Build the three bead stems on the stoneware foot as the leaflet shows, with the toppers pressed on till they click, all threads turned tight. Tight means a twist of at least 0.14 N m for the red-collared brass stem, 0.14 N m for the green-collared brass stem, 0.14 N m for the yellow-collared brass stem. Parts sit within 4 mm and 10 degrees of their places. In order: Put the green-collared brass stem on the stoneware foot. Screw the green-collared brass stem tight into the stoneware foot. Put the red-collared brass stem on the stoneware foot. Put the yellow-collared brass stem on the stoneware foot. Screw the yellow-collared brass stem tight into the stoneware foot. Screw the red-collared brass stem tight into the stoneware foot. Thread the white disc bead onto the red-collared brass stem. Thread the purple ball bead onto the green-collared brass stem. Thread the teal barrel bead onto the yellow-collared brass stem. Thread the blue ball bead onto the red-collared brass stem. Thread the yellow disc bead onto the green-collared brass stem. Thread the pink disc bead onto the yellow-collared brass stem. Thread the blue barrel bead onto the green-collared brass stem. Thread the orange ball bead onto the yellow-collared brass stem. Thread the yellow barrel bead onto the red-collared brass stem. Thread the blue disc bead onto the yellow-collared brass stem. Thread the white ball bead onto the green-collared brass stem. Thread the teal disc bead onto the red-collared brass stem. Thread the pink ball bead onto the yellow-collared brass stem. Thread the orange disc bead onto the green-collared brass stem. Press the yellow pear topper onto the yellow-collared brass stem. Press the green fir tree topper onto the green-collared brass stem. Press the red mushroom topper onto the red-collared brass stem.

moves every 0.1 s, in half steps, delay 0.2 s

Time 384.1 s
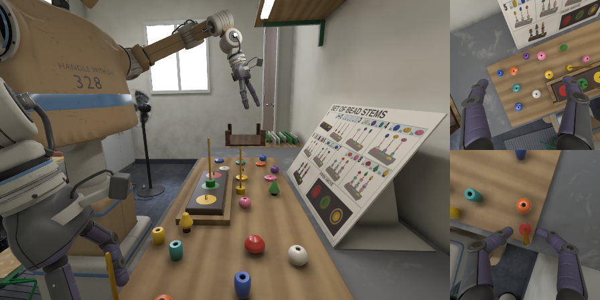C514 R467562300534594507520500402040t500471646i500528647e409471259 L527510447533593486460500408126t500575646i500426647e466439495

R496518503t500504500i500495500
R497508501t500504500i500495500
R497504501t500504500i500495500
Rt500504500i500495500
Rt500504500i500495500
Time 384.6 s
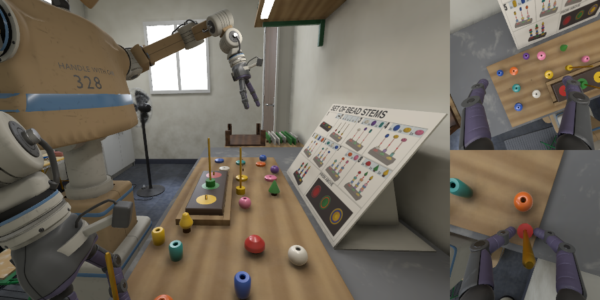C514 R467569300535593507520500402028t500477646i500522647e411474259 L527510447533593486460500408126t500575646i500426647e466439495

Rt500501500i500498499
Rt500507498i500488496
Rt500514494i500477490
R499496502t500519492i500471487
R499492502i500473487
R499486502t500519492i500472487
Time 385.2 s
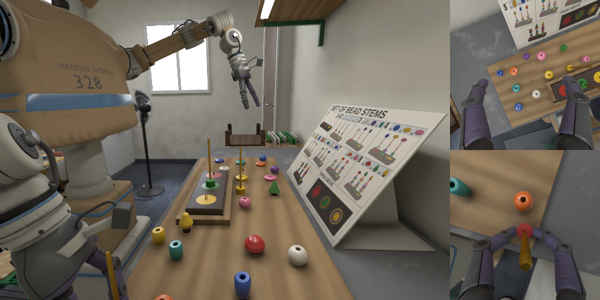C514 R467569300535593507520500402022t500480646i500518646e411474259 L527510447533593486460500408126t500575646i500426647e466439495

R498478504
R498468504
R499452502
R499432502
R499406502
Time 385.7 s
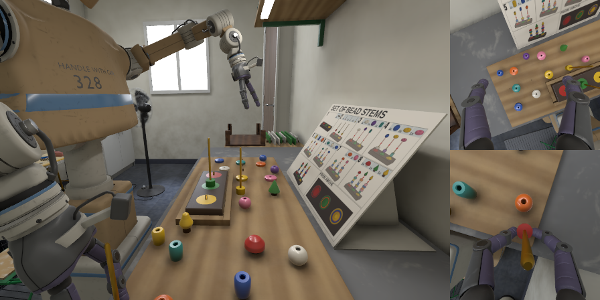C514 R467566301535593507520500402021t500480645i500518646e410473259 L527510447533593486460500408126t500575646i500426647e466439495

R498382504
R497374501
R498374504
R496404512
R495440518e519458508
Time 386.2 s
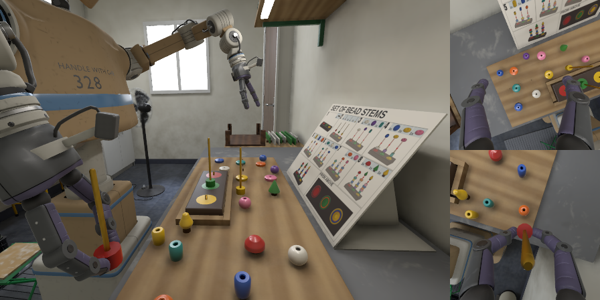C514 R467541301536593508521500402021t500480645i500518646e405468258 L527510447533593486460500408126t500575646i500426647e466439495

R498474512e513470505
Re507484504
hold
hold
hold
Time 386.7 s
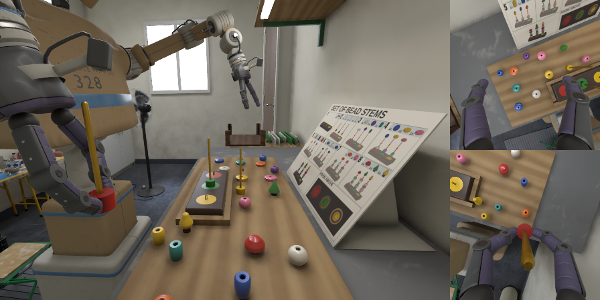C514 R466527303535593507520500402021t500480645i500518646e407461259 L527510447533593486460500408126t500575646i500426647e466439495

R505494512
R517492523
R529490544500498500500
R537486567500496500500
R538480590500490500500
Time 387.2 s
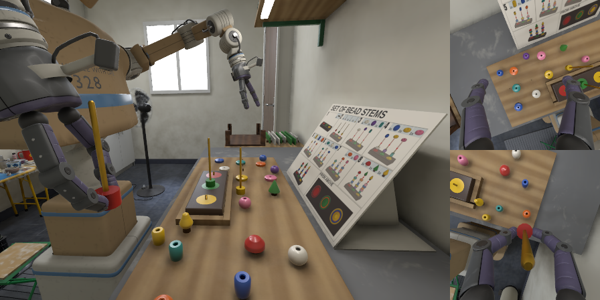C514 R468527304535593507520500402021t500480645i500518646e410459260 L527510447533593486460500408126t500575646i500426647e466439495

R536474607500486500500e599434565
R530470620501482498500e592436578
R524466626503480499500e583442587
R521464628503480499500e575450594
R516464628503478499500e566458598
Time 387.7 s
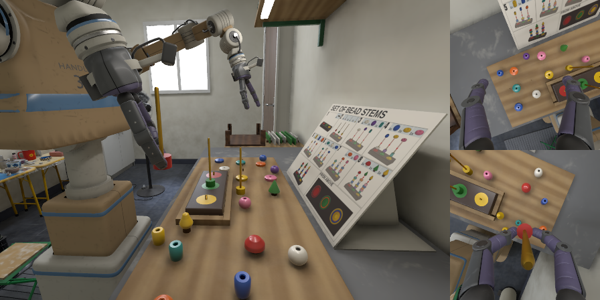C514 R478522328534594510530499404021t500480645i500518646e434443274 L527510447533593486460500408126t500575646i500426647e466439495

R514468629500476500500e558466600
R510474623500476500500e548476598
R508484622503478499500e542488597
R511492625503478499500
R513510622501476498500
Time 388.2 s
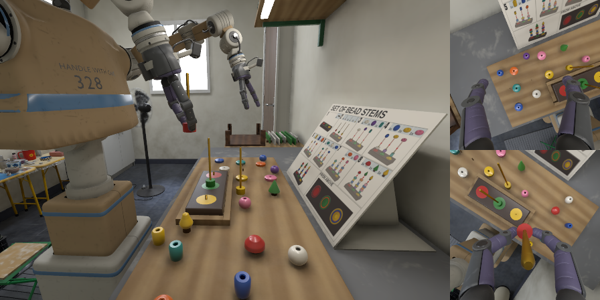C514 R483515362531594516548499412021t500480645i500518646e450432300 L527510447533593486460500408126t500575646i500426647e466439495

R516528617501476498500
R516548608503478499500
R515564600503478499500
R517580588501478498500
R516590576501480498500
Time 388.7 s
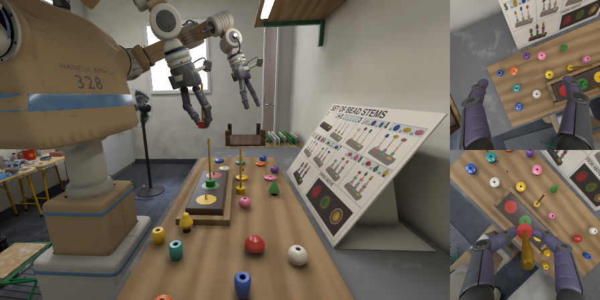C514 R486520394526594523565500424021t500480645i500518646e460436327 L527510448533593486460500408126t500575646i500426647e466439495

R513594557502484496500
R510590537502488496500
R506580519501492498500
R503564506501494498500
R500546500501496498500
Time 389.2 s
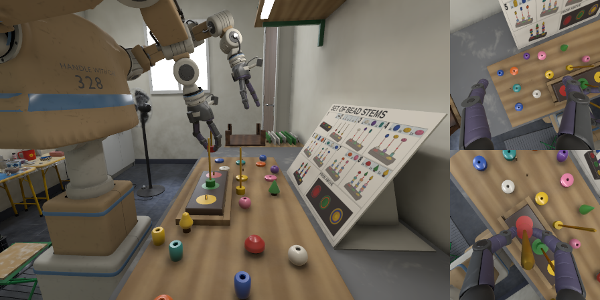C514 R490543413523594527576500435021t500480645i500518646e466453346 L527510448533593486460500408126t500575646i500426647e466439495

R499530497
R499514497501498498500
hold
hold
hold
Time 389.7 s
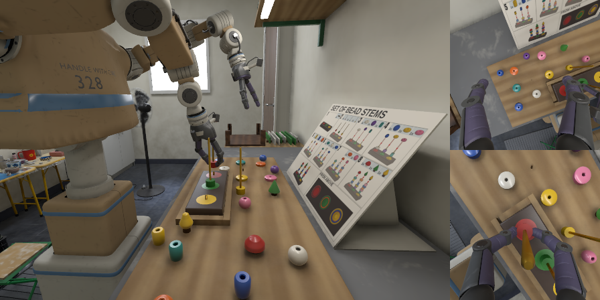C514 R491555415522593528578500438021t500480645i500518646e467461348 L527510448533593486460500408126t500575646i500426647e466439495

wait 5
R498498495
hold
R498496495
R497496496
hold
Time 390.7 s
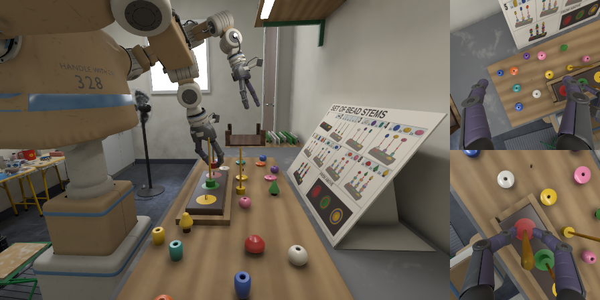C514 R491555414522593528579500438021t500480645i500518646e467461348 L527510448533593486460500408126t500575646i500426647e466439495

hold
R497502496
R497508494
hold
R497500496
hold
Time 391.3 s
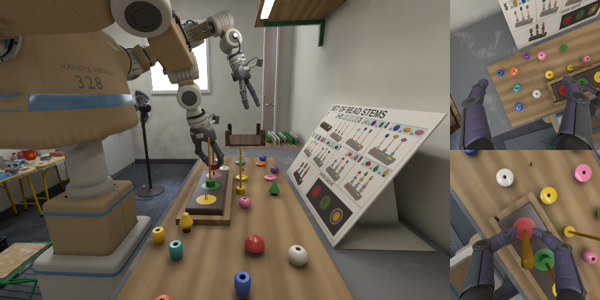C514 R491556413522593528578500438021t500480645i500518646e467462347 L527510448533593486460500408126t500575646i500426647e466439495

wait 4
R498502499
R498508499
R498510499
R498510499
R498510499
R496508498
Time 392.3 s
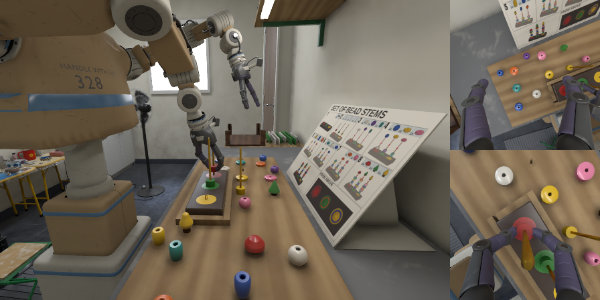C514 R491558413522593528579500438021t500480645i500518646e467463348 L527510448533593486460500408126t500575646i500426647e466439495

hold
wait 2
Rt500510497i500486495
Rt500501500i500499500
Rt500498500i500502500
Rt500496500i500504500
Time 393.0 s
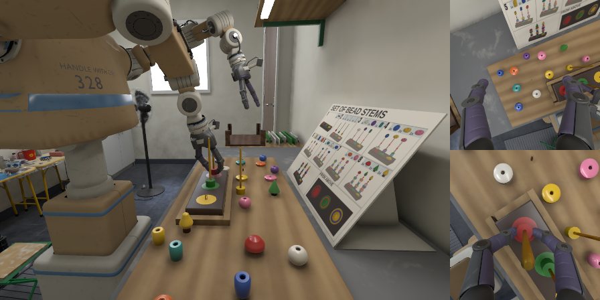C514 R491560413522593528579500438021t500480645i500518646e467465348 L527510448533593486460500408126t500575646i500426647e466439495

Rt500492500i500508500
Rt500492500i500508500
Rt500496500
Ri500502500
hold
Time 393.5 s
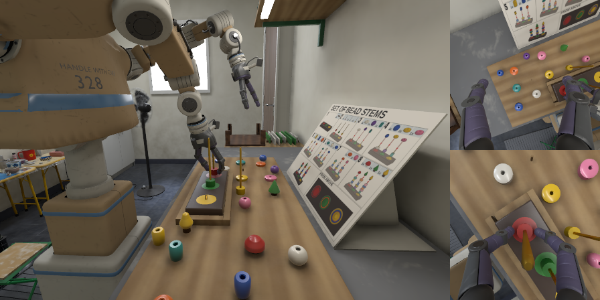C514 R491560413522593528579500438037t500472646i500526647e467465348 L527510448533593486460500408126t500575646i500426647e466439495

R498496499
R498480499
R496456498
R497426494 L495500488t500488500i500512500
R498400490 L488506471
R498386474499504502500e487420468 L480514447t500489500i500511500
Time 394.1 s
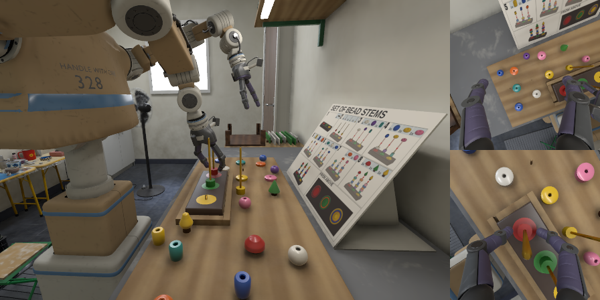C514 R491556414522593528578500438040t500471646i500528647e467462347 L527510448533593486460500408126t500575646i500426647e466439495

R495384450499508502500e484418449 L475524423t500493499i500510499
R492394426500510500500e481424424 L471530405t500494500i500511500
R491408405500512500500 L467536395t500495500i500511500
R490428391499512502500 L465536394t500494500i500512500
R491444380499514502500 L465538394t500493500i500512500
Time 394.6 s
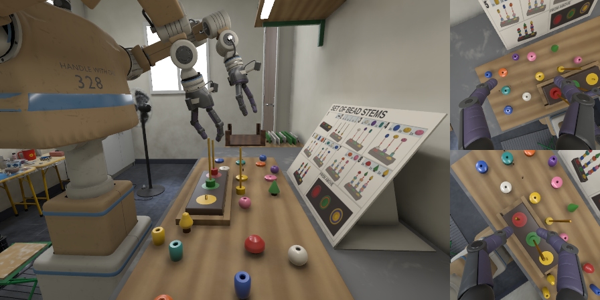C514 R490529404524593527576500434040t500471646i500528647e463442335 L522516433533593486460500408097t500558646i500444647e469441486

R489458375499516502500 L469536400t500492500i500512500
R488470372499516502500 L471532413t500492500i500512500
R487480369499516502500 L475528428t500492500i500512500
R489490370499516502500e445506394 L480524444t500492500i500510500
R490498377497514501500 L486518459t500492500i500505500
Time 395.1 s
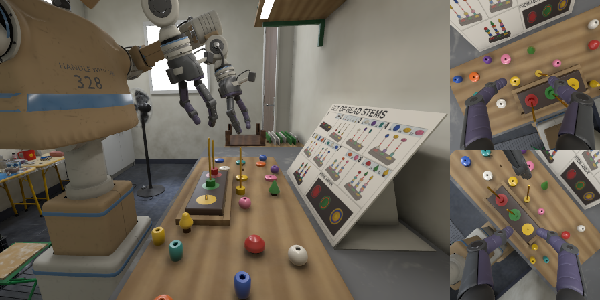C514 R488515373527593524567500425040t500471646i500528647e455434307 L515526406533594486460500408070t500548646i500462647e473446464

R489504392497510501500 L490512472t500489500i500504500
R489508409499508502500 L492506485t500488500
R492510428499506502500 Lt500496499i500509498
R495510445497504501500 Lt500496500i500501500
R496508464498504499500
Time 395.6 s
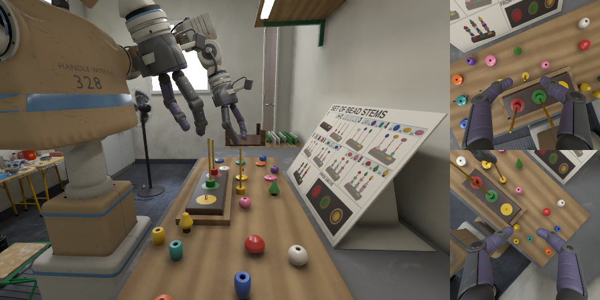C514 R486515343529593522558501419040t500471646i500528647e440438282 L511531395533593486460500408045t500533646i500471647e472449454

R497504480
R497500492
hold
hold
hold
